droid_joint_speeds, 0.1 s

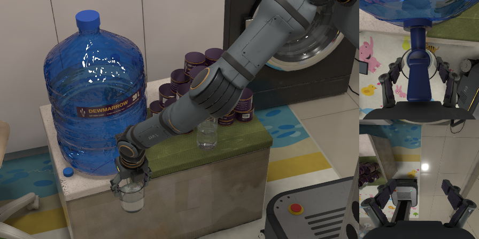R joints 56 0 59 0 -115 0, 641 -216 801, 0 0 -100, 0 -100 0, 106. L joints -25 48 54 85 -33 -38, 231 610 418, 26 4 -97, 18 -98 1, 78. Torso joints 538. Camera -890 767 1581, 75 -20 -63, -27 -96 -2

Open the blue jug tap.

[0.00, 0.00, 0.00, 0.00, 0.00, 0.00, 0.00, 0.00, 0.00, 0.00, 0.00, 0.00, 0.00, 0.36, 0.000]
